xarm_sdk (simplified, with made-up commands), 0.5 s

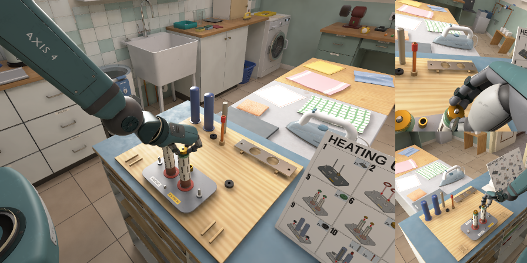R 493 -24 187, 24 33 -91, 81 -58 1, 15, tips 7 30 123, 24 58 125, 7 62 126. Base. Camera 204 -392 592, 55 58 -60, 72 -69 -2
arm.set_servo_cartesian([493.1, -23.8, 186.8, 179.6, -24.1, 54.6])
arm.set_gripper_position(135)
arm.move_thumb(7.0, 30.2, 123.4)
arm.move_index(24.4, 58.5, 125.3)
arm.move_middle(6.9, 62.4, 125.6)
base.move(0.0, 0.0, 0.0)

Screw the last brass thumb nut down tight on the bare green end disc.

arm.set_servo_cartesian([492.7, -23.5, 183.8, 180.2, -24.1, 54.4])
arm.set_gripper_position(327)
arm.move_thumb(12.2, 20.2, 124.3)
arm.move_index(24.2, 72.4, 125.3)
arm.move_middle(6.6, 73.7, 125.5)
